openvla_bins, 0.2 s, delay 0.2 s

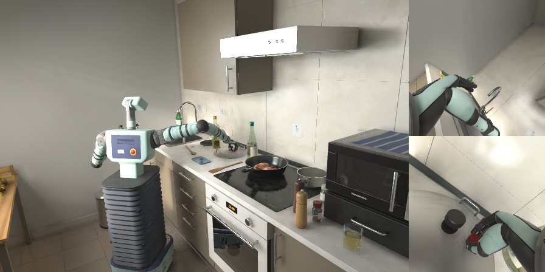R 235 113 2244, 14 88 45, 91 -29 29, 15, tips 12 26 104, 18 55 105, 3 53 105. L -609 -89 2507, 96 -26 13, 21 31 -93, 81, tips 13 10 103, 18 -89 104, 3 -89 105. Base. Camera 741, -5 -96 -26

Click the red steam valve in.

128 123 127 128 128 128 94 128 121 128 128 134 128 128 133 128 128 128 128 128 128 128 255 128 128 128 128 128 128 128 128 128 128 128 128
